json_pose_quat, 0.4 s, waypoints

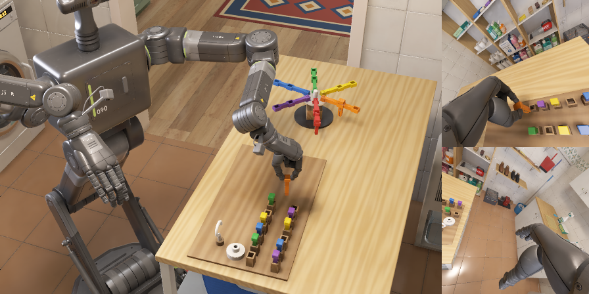R 433 -258 377, 0 0 -100, 100 0 0, 96, tips 15 -12 123, 21 106 124, 4 106 125, -13 107 122, -28 104 102. L 556 228 174, 1 0 -100, -67 -74 0, 4, tips 15 -32 124, 16 -59 126, 7 -44 64, -10 -41 57, -21 -41 52. Base. Camera 1416 -774 1352, -58 51 -63, 68 73 -3
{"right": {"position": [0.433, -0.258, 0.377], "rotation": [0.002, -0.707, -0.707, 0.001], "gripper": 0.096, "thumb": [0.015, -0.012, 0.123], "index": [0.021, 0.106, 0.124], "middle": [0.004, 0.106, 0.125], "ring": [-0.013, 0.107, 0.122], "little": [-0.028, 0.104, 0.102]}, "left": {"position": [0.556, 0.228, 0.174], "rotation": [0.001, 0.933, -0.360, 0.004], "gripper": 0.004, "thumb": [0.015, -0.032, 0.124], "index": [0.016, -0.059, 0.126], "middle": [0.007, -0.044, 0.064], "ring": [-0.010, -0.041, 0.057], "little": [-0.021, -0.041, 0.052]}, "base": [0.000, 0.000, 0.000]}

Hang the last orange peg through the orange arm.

{"right": {"rotation": [0.001, -0.708, -0.707, 0.001]}, "left": {"position": [0.516, 0.361, 0.184], "rotation": [-0.001, 0.975, -0.222, 0.002], "gripper": 0.000, "thumb": [0.016, -0.046, 0.120], "index": [0.018, -0.046, 0.121], "middle": [0.007, -0.045, 0.062], "little": [-0.021, -0.042, 0.051]}}
